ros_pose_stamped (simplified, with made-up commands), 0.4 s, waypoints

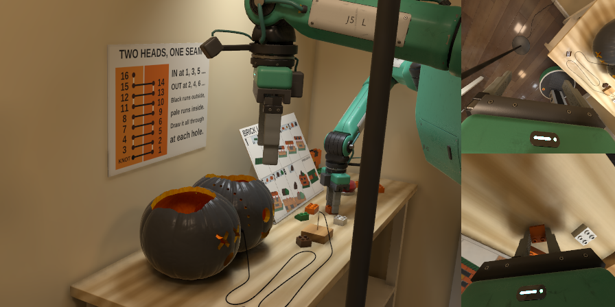R 270 -443 779, 0 -1 -100, -28 96 -1, 30. L 566 418 1164, 0 0 -100, 0 -100 0, 110. Base. Camera 636 1219 1345, -2 -97 -24, -100 1 5
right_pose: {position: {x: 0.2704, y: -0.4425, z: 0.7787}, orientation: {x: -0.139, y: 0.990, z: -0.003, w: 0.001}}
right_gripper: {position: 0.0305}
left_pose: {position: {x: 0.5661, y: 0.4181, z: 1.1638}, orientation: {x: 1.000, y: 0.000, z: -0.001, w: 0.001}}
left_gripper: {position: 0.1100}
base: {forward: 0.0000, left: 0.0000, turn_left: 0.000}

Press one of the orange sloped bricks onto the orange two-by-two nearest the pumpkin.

right_pose: {position: {x: 0.2703, y: -0.4430, z: 0.7845}, orientation: {x: -0.139, y: 0.990, z: -0.002, w: 0.001}}
right_gripper: {position: 0.0209}
left_pose: {position: {x: 0.5664, y: 0.4180, z: 1.1636}, orientation: {x: 1.000, y: 0.000, z: -0.001, w: 0.001}}
base: {forward: 0.0000, left: 0.0001, turn_left: 0.000}
